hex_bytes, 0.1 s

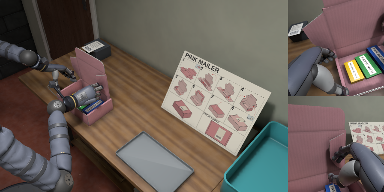R -235 852 978, 21 59 78, 86 -49 14, 35, tips 15 22 124, 24 72 126, 6 72 125, -10 40 66, -21 39 59. L -388 887 1064, 31 91 -27, -61 -3 -79, 86, tips 16 4 124, 21 -97 125, 4 -96 125, -12 -97 122, -28 -97 106. Base. Camera 1750, 0 67 74, 100 0 0

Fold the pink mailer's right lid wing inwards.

80D81881B7EA7FD8019FF8008008008008008008008008008008008008008008008008008008008008004278017F2800800800800800800800800800800800800800800800800
